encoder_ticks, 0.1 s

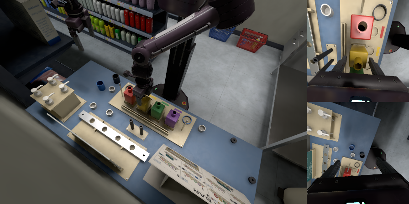R joints 129 54 -137 107 -70 17 -154, 465 -312 300, 0 0 -100, -93 -36 0, 110. L joints 94 5 -130 80 -52 10 -103, 491 36 111, 0 0 -100, -100 0 0, 68. Torso joints 892. Base. Camera 825 272 719, -48 -25 -84, -53 85 4
3521,2663,488,3268,1249,2239,295,110,3114,2111,571,2954,1461,2161,871,68,892,0,0,2048

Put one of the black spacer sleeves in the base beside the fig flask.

3521,2663,488,3269,1249,2239,296,110,3177,2136,602,3013,1421,2185,886,68,892,0,0,2048
